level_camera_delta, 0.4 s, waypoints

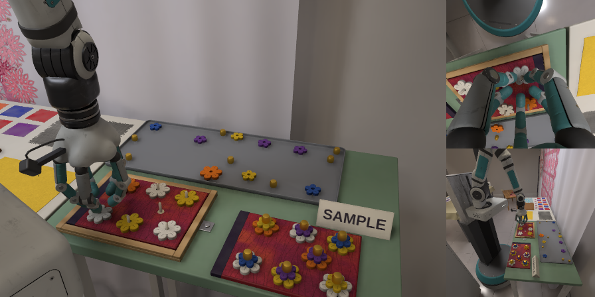R -226 436 552, 0 100 0, -2 0 100, 31, tips 0 -23 147, 22 -7 147, 14 19 146, -14 19 147, -22 -7 147. Base. Camera 491, -2 53 85, 100 3 0

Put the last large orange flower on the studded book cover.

R602481570500482500517t500492500i508497500m505507500r495507500l492497500 B500500500
